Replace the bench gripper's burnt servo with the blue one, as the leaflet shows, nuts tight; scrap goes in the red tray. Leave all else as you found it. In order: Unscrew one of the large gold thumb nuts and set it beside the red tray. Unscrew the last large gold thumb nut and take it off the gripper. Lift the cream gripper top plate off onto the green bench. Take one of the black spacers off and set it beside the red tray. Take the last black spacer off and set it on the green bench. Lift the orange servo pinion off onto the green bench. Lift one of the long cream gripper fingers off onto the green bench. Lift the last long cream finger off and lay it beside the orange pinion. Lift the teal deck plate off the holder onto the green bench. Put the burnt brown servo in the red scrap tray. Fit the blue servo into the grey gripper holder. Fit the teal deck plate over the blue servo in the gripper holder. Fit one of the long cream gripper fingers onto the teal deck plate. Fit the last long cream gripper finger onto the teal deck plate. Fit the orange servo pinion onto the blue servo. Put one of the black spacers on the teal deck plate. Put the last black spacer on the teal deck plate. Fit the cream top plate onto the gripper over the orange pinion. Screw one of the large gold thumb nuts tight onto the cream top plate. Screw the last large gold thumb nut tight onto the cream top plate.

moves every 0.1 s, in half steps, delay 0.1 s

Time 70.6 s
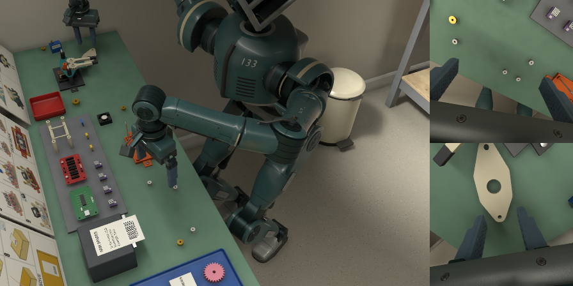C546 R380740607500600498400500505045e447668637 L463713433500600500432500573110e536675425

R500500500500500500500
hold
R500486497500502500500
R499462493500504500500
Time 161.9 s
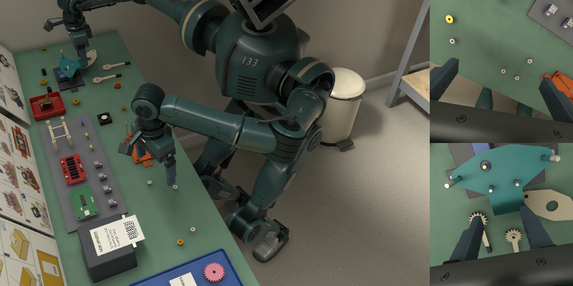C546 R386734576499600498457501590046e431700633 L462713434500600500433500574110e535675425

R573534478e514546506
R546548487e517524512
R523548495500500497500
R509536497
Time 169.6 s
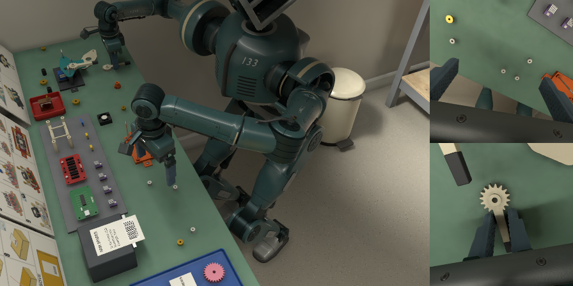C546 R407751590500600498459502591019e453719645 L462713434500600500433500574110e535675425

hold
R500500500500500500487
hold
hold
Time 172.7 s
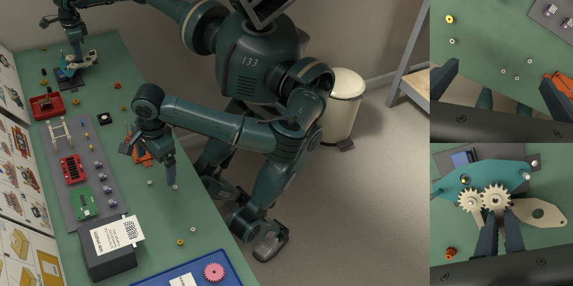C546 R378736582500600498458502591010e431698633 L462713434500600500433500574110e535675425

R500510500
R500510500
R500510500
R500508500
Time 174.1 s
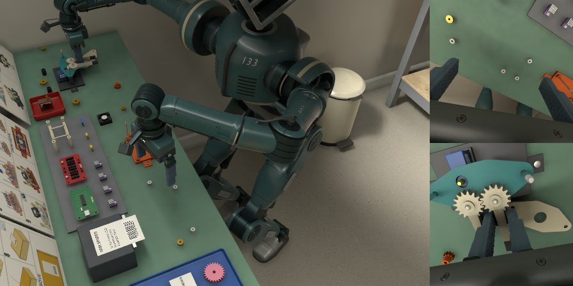C546 R378739582500600498458502591019e432698634 L462713434500600500433500574110e535675425

R510452493
R535446478
R558458465500502500503
R572484457
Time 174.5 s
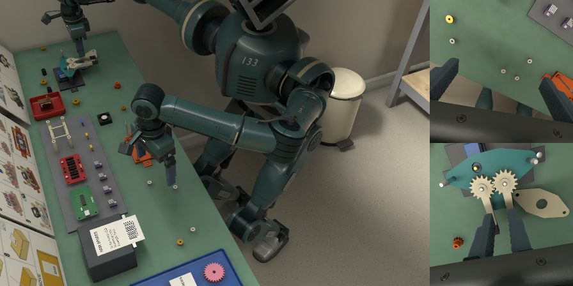C546 R384729579500600498458502591020e431697633 L462713434500600500433500574110e535675425

R581506451500502500500
R583514451501504499500
R583518451
R581530451499502499500
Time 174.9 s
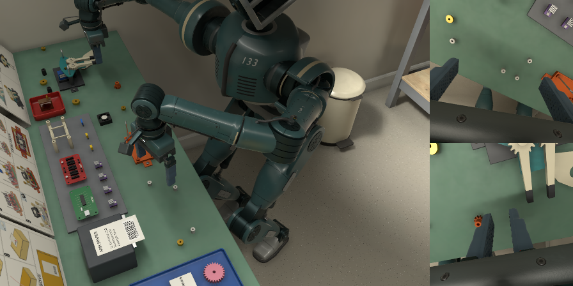C546 R401730569499600499460501592022e432698634 L462713434500600500433500574110e535675425

R566542459499502499500
R542552474
R520550486
R509538495
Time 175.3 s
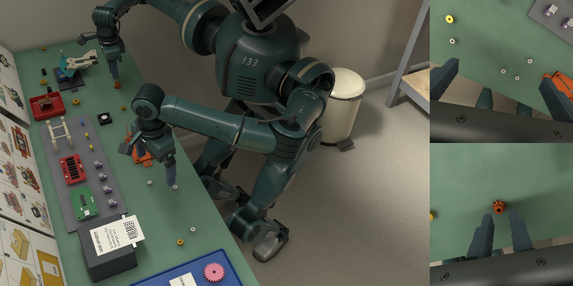C546 R413739562499600499461501592022e431698633 L462713434500600500433500574110e535675425

R501522499
R500508500
hold
hold
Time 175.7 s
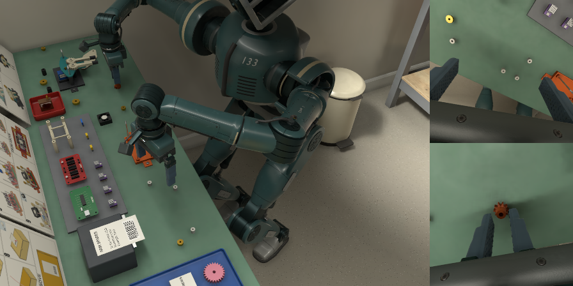C546 R413743561499600498461501592022e432699634 L462713434500600500433500574110e535675425

R500512500
R501524501
R503524500
R501518499
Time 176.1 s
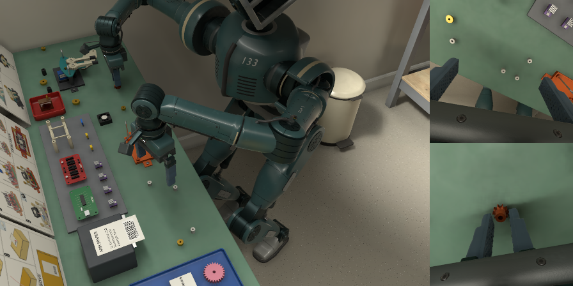C546 R413746561500600498461501592022e432699634 L462713434500600500433500574110e535675425

R500512500
hold
hold
R500498500500500500487
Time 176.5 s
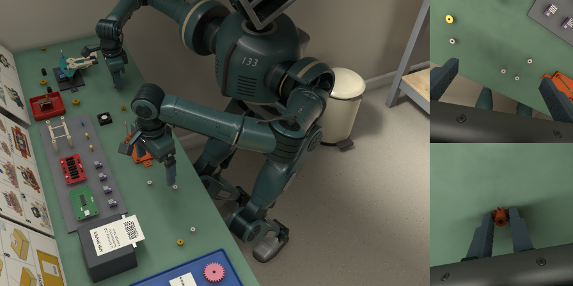C546 R413748561499600498461501592022e432700634 L462713434500600500433500574110e535675425

hold
hold
hold
hold
R500500500500500500495
R500500500500500500504
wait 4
R496476501
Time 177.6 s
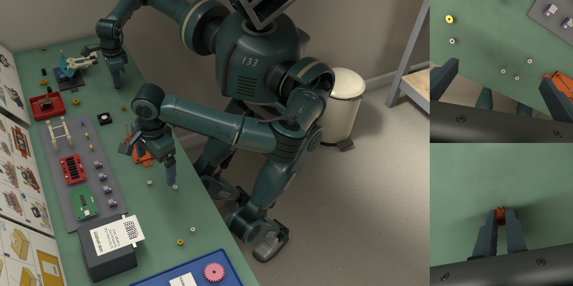C546 R413748561499600498461501592013e432700634 L462713434500600500433500574110e535675425

R487452501
R464440506
R439440511
R420454515500498500500
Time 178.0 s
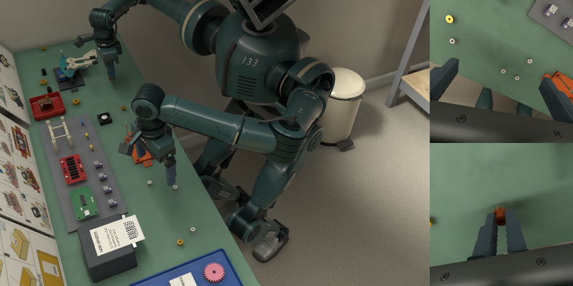C546 R410739562499600498461502592013e431698633 L462713434500600500433500574110e535675425

R409468517
R406476517501498501500
R405476516
R405476516501498501500
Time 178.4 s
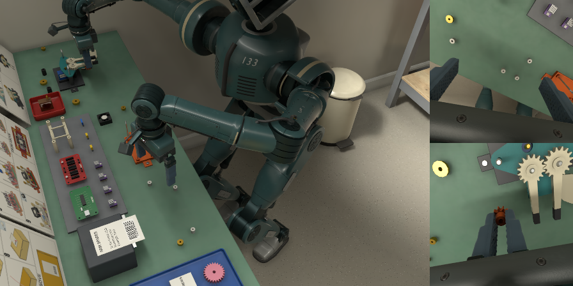C546 R388730566500600498459502591013e428693629 L462713434500600500433500574110e535675425

R406480517
R427502514500498503500
R453524509
R476528506e496492493
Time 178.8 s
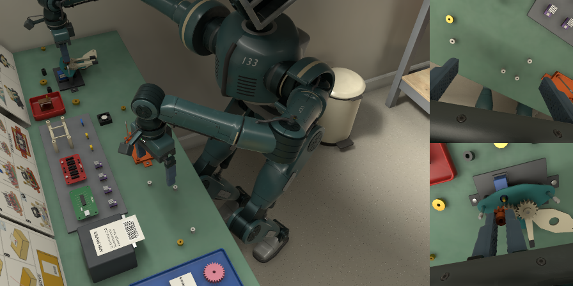C546 R371728569500600498458502591013e423686622 L462713434500600500433500574110e535675425

R491518503501500501500e501492499
R499508499
R501504499
hold
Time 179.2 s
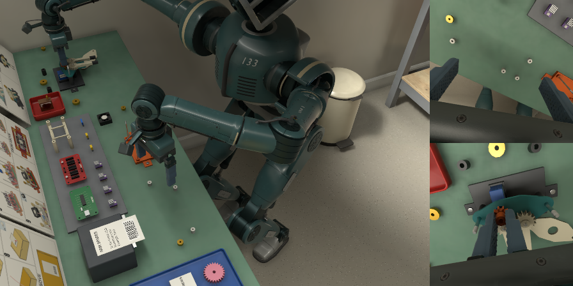C546 R369732569500600498458501591013e423685621 L462713434500600500433500574110e535675425

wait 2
R500502500500498500500
R503502500
R503504500500498500500
R501508499
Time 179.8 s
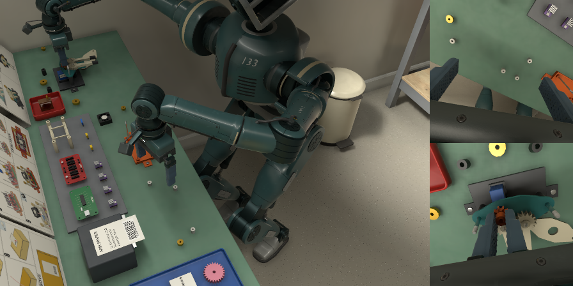C546 R369732569500600498457501590013e423685621 L462713434500600500433500574110e535675425

R500512500
R500512500
R500510500
R500510500
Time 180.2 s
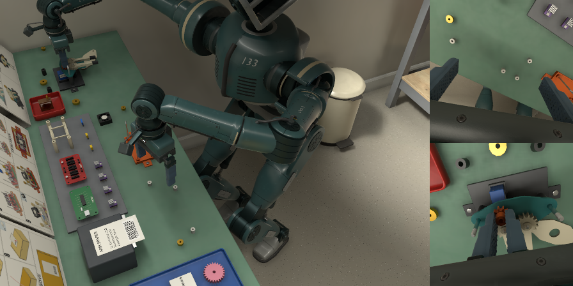C546 R370734569500600498457501590013e423686622 L462713434500600500433500574110e535675425

R500508500
hold
hold
R500502500500500500510
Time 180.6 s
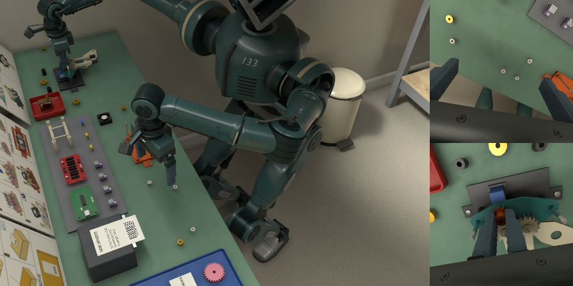C546 R370736569500600498457501590013e423686622 L462713434500600500433500574110e535675425

R500502500500500500509
hold
hold
R500496500
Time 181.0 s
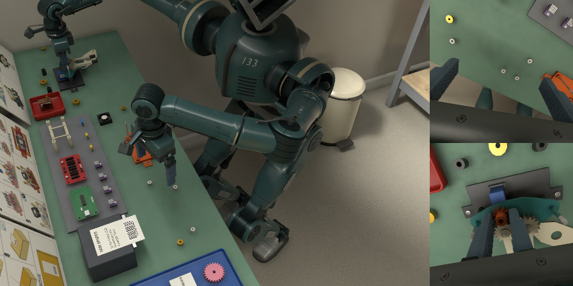C546 R370736569500600498457501590022e423686622 L462713434500600500433500574110e535675425

R499478499
R494460494
R478466471
R460484447
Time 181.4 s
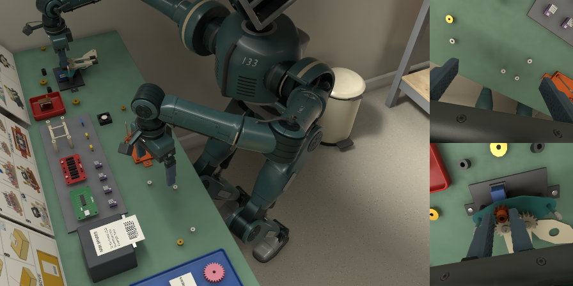C546 R369732569500600498457501590022e423684621 L462713434500600500433500574110e535675425

R452512432
R451536434500502500500e471470414
R466552455e481478433
R481554477e490488460
